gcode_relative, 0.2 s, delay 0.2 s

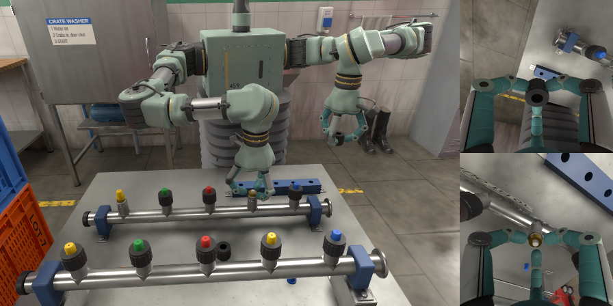R 514 -85 98, 0 0 -100, 15 99 0, 29, tips 0 -25 132, 19 11 132, -19 11 132. L 462 158 194, 0 0 -100, 67 -74 0, 29, tips 0 23 131, 19 -10 131, -20 -10 131. Base. Camera 1083 -260 549, -86 17 -49, 21 98 -1

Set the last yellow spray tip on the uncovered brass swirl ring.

T1 G91 G1 X19.2 Y-41.8 Z13.6 A-0.1 B0.0 C3.7 S35.3
T2 G91 G1 X0.0 Y0.0 Z0.0 A0.0 B0.0 C0.0 S14.0
